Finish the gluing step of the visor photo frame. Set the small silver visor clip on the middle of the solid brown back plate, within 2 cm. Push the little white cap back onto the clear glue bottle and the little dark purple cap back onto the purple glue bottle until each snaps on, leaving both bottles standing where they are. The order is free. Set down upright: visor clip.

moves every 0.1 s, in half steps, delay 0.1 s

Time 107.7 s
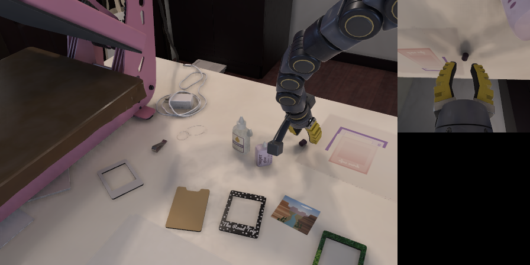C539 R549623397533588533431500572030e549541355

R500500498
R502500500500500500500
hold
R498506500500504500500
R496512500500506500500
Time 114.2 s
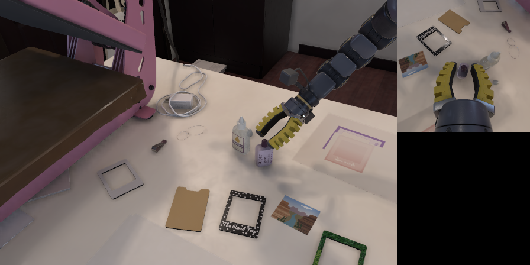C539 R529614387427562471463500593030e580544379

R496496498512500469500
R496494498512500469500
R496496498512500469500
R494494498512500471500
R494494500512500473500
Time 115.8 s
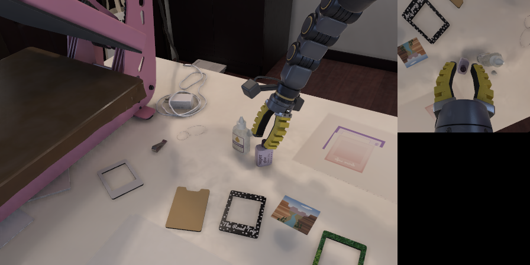C539 R526614386461591484463500593030e562529369

R498508502
hold
R500500500
R500500500500500500470
R500500500
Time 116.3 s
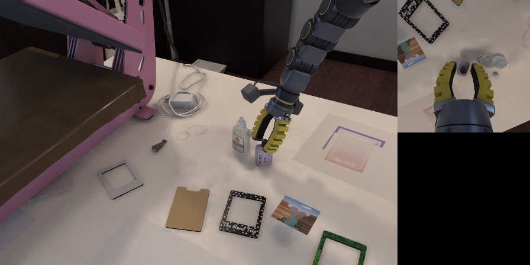C539 R526616386461591484463500593030e561531370

hold
hold
hold
R500508498
R500512498
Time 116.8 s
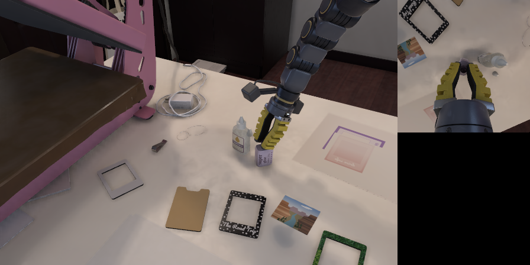C539 R526615386461591484463500593008e562530370

R502514498
R502518498
R502520496
R504524496
hold
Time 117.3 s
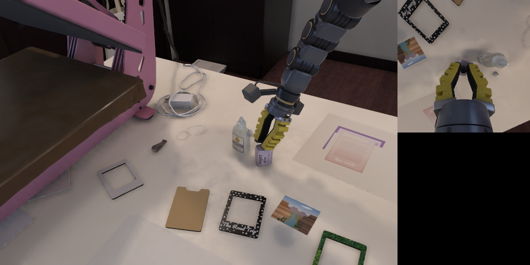C539 R526616386460590484463500593009e562531370

R504520496
R502514498
R502506498
R500496498
R498488500
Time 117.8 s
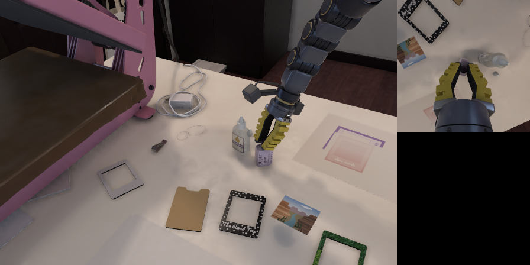C539 R526616386461591484463500593008e562531370

R498488502
R500494500
R500498500
hold
hold
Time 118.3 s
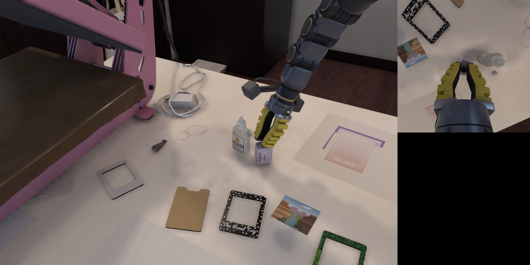C539 R526614386461591484463500593007e562529369

hold
R500506500
R500510500
R500510500
R500506500500500500522
R500504500
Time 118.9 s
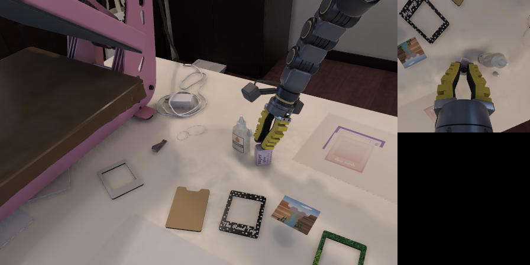C539 R526616386461591484463500593007e562531370

hold
hold
R500496500
R500488500
R500478500
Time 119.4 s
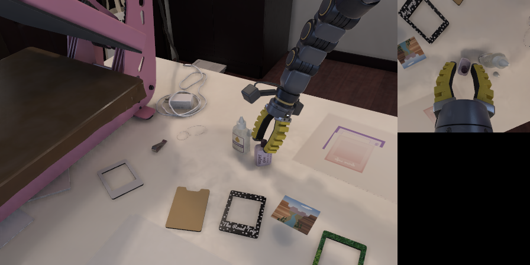C539 R526616386461591484463500593030e561531370

R504472506500504500500
R509472515500506500500
R522486532500508500500
R529502552500512500500
R517516571500516500500
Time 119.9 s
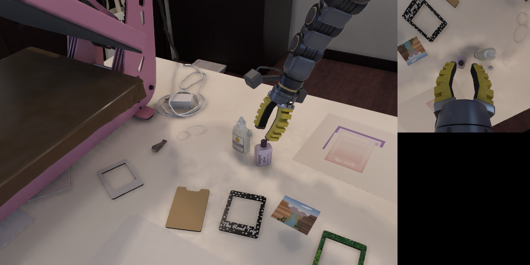C539 R528610389460591486467500594030e564527370

R496522584500518500500
R471522576500516500500
R454526557500514500500
R462532535502512500500
R479534517502508500500
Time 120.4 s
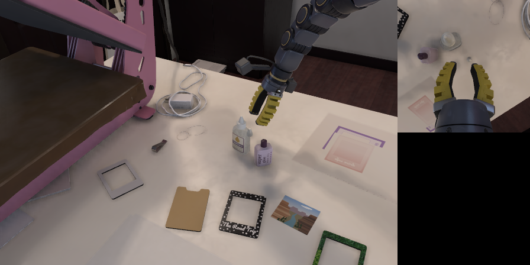C539 R525616408459591491481500598030e565540379

R492524505500504500500
hold
hold
hold
R498512498
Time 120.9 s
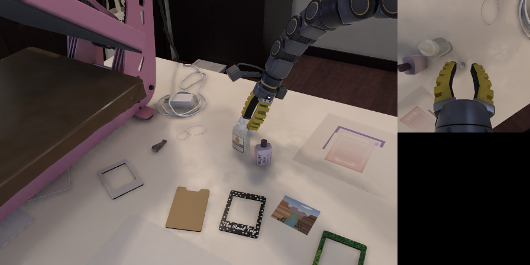C539 R522620411459591493484500599030e563546380

R496524498
R496532498
R498532500
R500524500
R500514502
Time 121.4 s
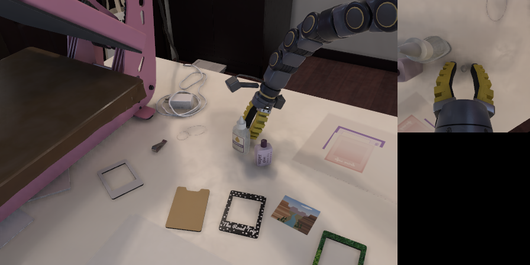C539 R521627410459591493484501599030e563552380

hold
hold
R500500500500500500470
hold
hold
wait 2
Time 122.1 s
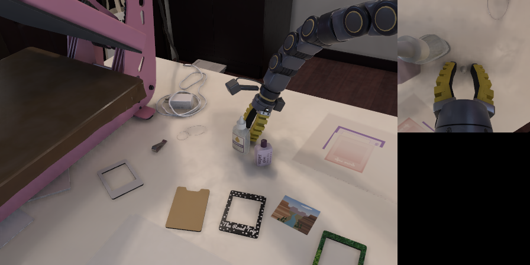C539 R521628410459591493484500599030e563553380

hold
hold
hold
hold
R500494500
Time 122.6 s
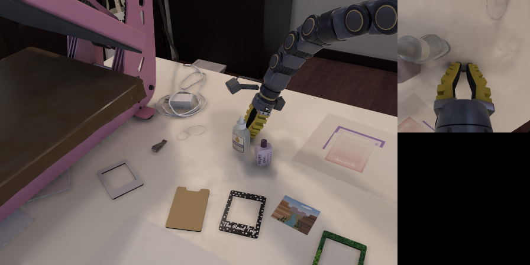C539 R521628410458591493484500599006e563553380

R500480498500502500500
R506462496500506500500
R519452491500508500500
R543456481500510500500
R562456472500514500500
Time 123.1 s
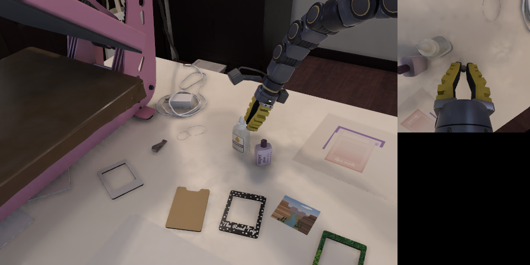C539 R523621409458591495488500599005e564545379

R557450464500518500500
R537440458498520500500
R503436462498520498500
R468436468500520498500
R443448480502518500500
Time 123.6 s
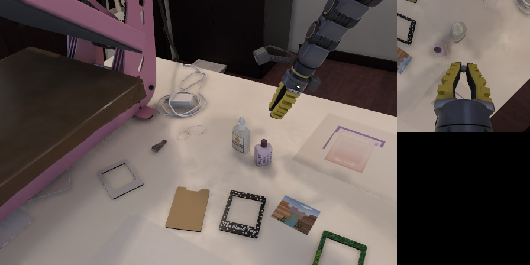C539 R534606400458591502505500600005e570524371

R433464487500514500500
R442482492500510500500
R462498497500508500500
R480506501
hold
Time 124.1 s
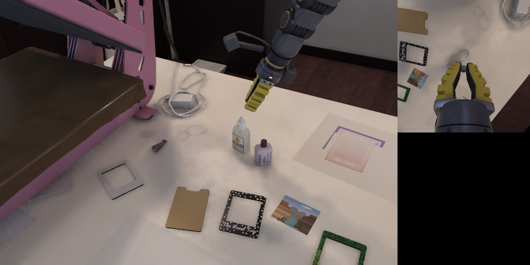C539 R519598396459591507517500599005e559518363

hold
R500502500
hold
hold
R494504502
R486510501
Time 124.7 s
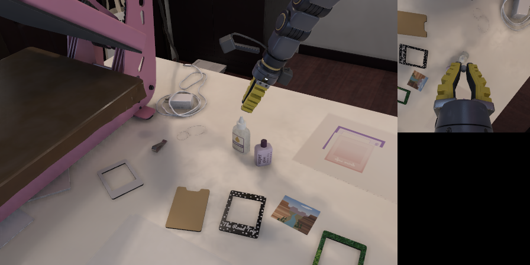C539 R518599397458591507517500598005e558519364

R482512501
R482512501
R490514501
R498518502
R500520500
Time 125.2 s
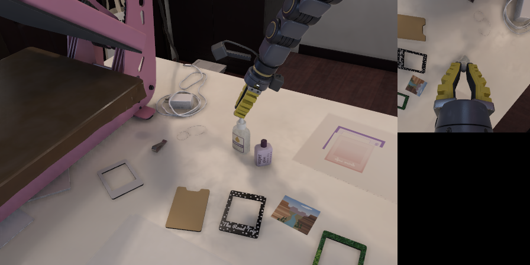C539 R515603397459591507517500598005e556523364

R500522500
R500522498
R500518498
R500512498
R500510498
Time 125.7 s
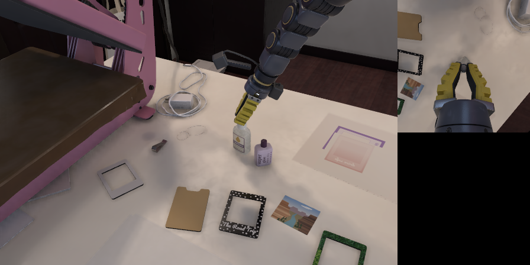C539 R515607397458591508517500598005e555526365

hold
hold
R500514498
R500520496
R500524496
R502528494
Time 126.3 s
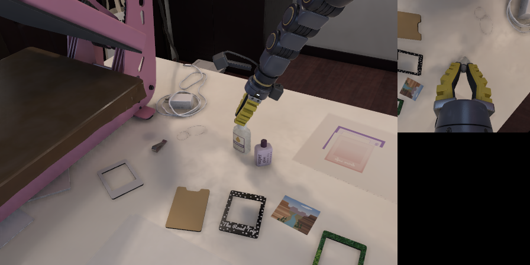C539 R515607397458590508517499598006e555527365

hold
R502524494
R500518496
R500508498
R498496498
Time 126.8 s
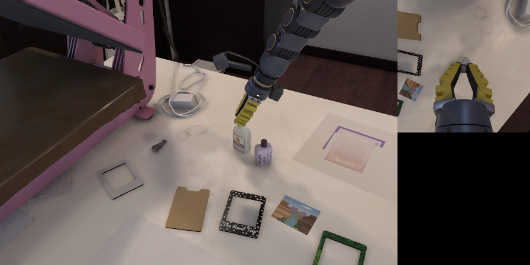C539 R515607397458590508517499598007e555526365

R498486500
R498484502
hold
hold
hold
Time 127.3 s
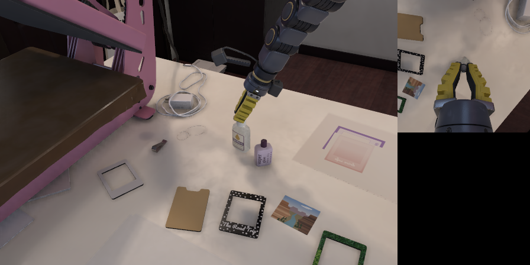C539 R514605397459591507517500598005e555525365

R500504500
R500510500
R500510500
R500506500500500500522
hold
hold
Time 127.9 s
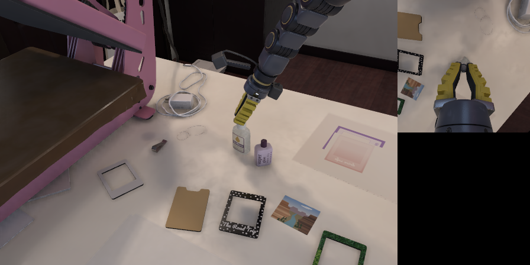C539 R514607397458591507517500598009e555526365

hold
hold
R500492500
R500482500
R496472500502504502500
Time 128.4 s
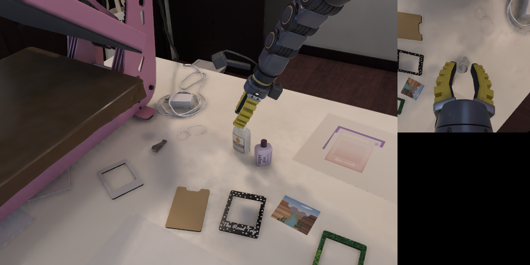C539 R514606397458591507517500598030e555526365

R488468501502506506500
R470478504501508508500
R453494509501510510534
R433510509503514514500
R419520513507516517500
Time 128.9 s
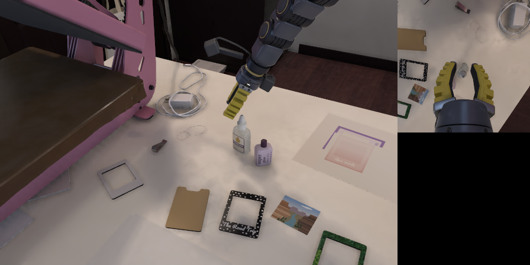C539 R506601398453587512524500597044e551525363

R415534512509520519500
R415542512509522521500
R419550513509520521500
R423558511509520519500
R425558511509518519500
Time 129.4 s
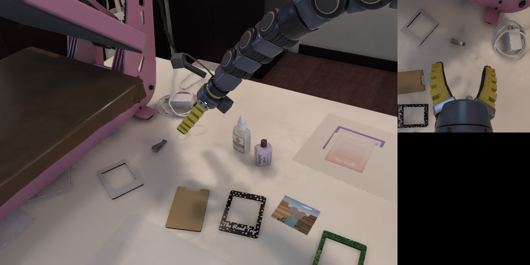C539 R486610401442578525540500592065e541539362

R429552509509516517500
R443542506505512510500
R464532506504508506500
R482514505
R494508502
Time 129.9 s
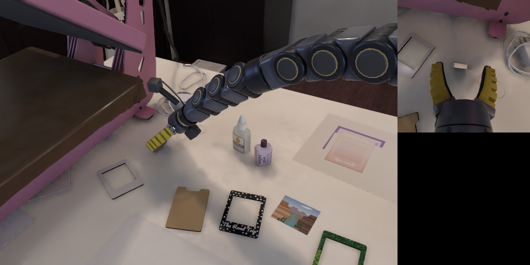C539 R470622403438569537551500586065e531559358

R498500502502500500500
hold
hold
hold
R492508501500502502490
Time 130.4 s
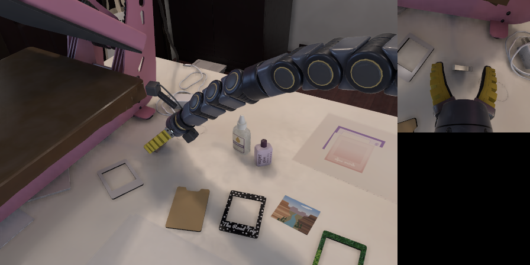C539 R469623403437568538551500586065e530561357

R486518503
R490528501
R496530500500500498500
R498522502
R500516500
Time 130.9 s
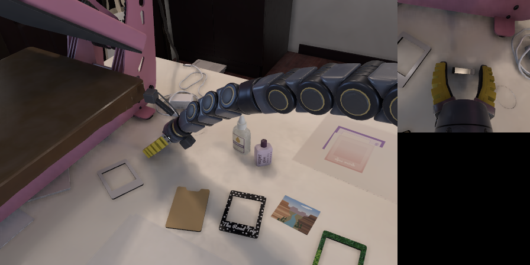C539 R467629403438568538552500585057e528568355

hold
hold
R500504502500500500496
R500498502500500500490
hold
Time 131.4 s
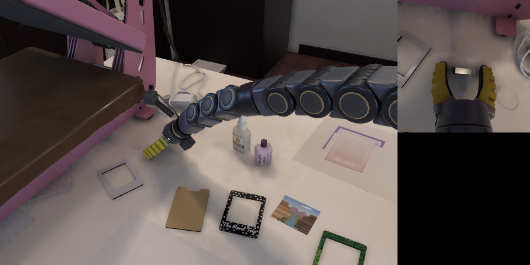C539 R467629403438568538552500585054e528569355

R500500500500500500486
hold
hold
hold
hold
R502496500500500500495
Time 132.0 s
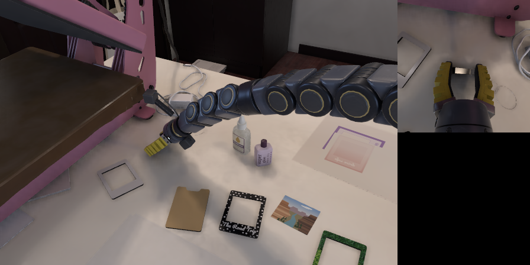C539 R467628403438568538552500585042e528569355

R502488498
R505484488498496500500
R509484479498492500500
R516486471500488500500
R518498469500490500500
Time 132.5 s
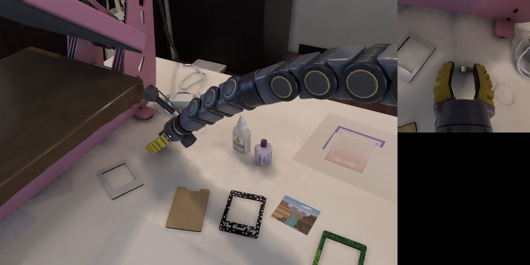C539 R468625401436568536550500587037e530562357

R511498483
R502500494500498500500
hold
hold
R498500502500500500508
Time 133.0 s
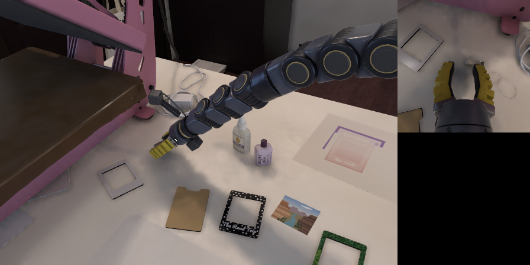C539 R470625397435568533546500589037e534559358

R491500507
R485500513500502500500
R481500517498502502500
R477502520498502502500
R478502527500504500500
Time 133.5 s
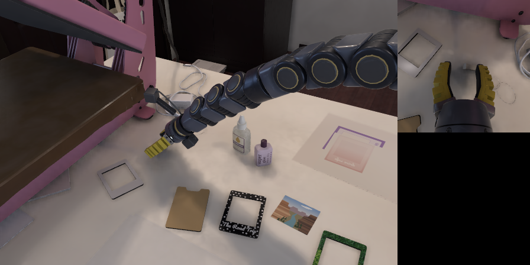C539 R468625399435568533546501589047e530562357

R485510521
R489514515502504500500
R493516508
R500514504e506518504
R504506500e505490512
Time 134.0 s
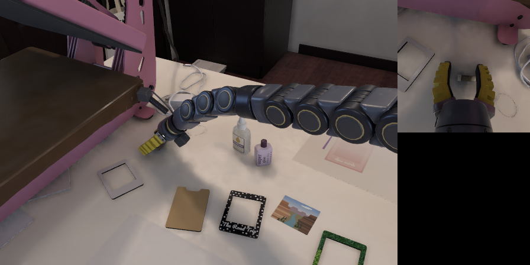C539 R464628404436568536549500587047e528575354

R509502493e505470512
R513498489500496500500
R521500489500494500500
R523500488500492500500
R523502484500490498500
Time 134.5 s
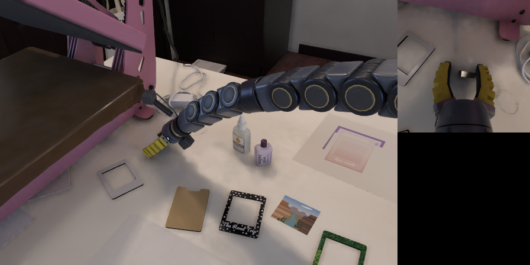C539 R466628402435568534547500588047e531568358

R517502479500490498500
R515500479500492500500
R512500477500492500500
R507500478500492500500
R503500482498494500500
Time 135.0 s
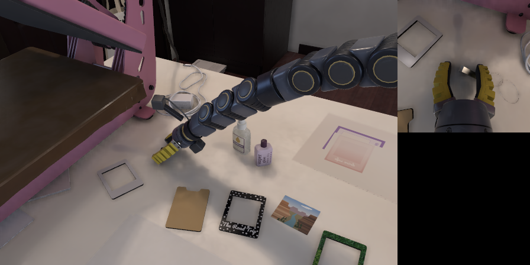C539 R471628397433568529540499592047e537564361

R501500486498494500500
R500498496
R499494508500498500500
R489488519500496500500
R478484527500494500481
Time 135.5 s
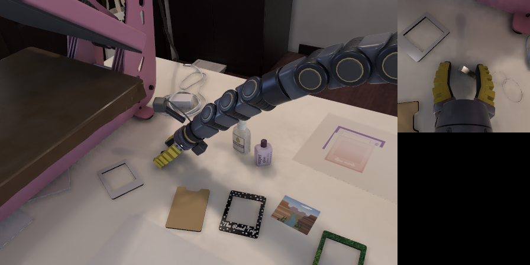C539 R472628395432568526535500594047e539564361

R476486524500494500500
R479490521500496500500
R487492513
R496496506
hold
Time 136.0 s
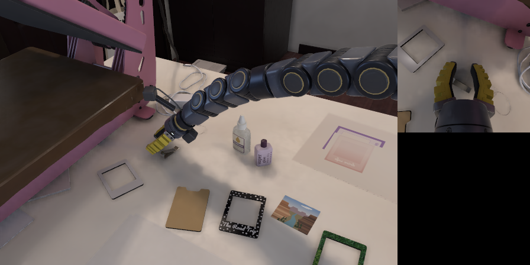C539 R467625401431568523532500595029e535566362

hold
R507502492500498502513
R515506485500496500500
R521510479500496500500
R524514478500496500500
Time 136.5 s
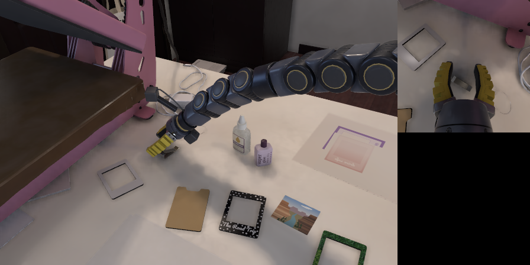C539 R468625399430568522530500595044e536565363

R517514485500496500500
R509512493
R508508497
R508504495
R511500491500502500500
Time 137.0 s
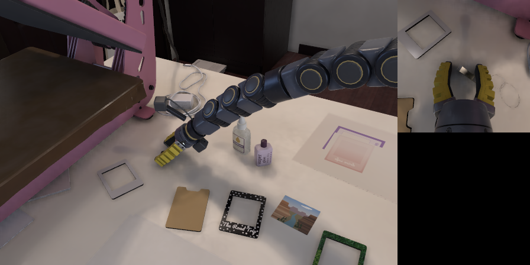C539 R472628396430568521528500596044e541566363

R517500487500504500500
R521502481500508498500
R526502478500514498500
R528502478500518500500
R530504476500518500500
